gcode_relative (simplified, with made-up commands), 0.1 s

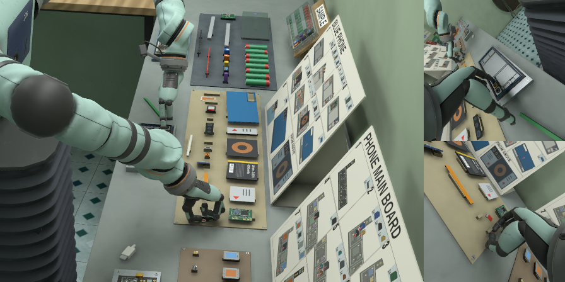R 518 -253 2, 0 0 -100, 97 26 0, 0, tips 15 30 90, 15 48 92, 5 38 53. L 410 88 38, -1 12 -99, -2 99 12, 60, tips 13 10 103, 13 -89 104, 5 -36 62. Base. Camera 530 -1356 853, -1 86 -52, 100 4 5

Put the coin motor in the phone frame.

T1 G91 G1 X0.0 Y0.0 Z0.0 A0.0 B0.0 C0.0 S0.0
T2 G91 G1 X1.0 Y0.2 Z1.0 A0.0 B0.0 C0.0 S60.4
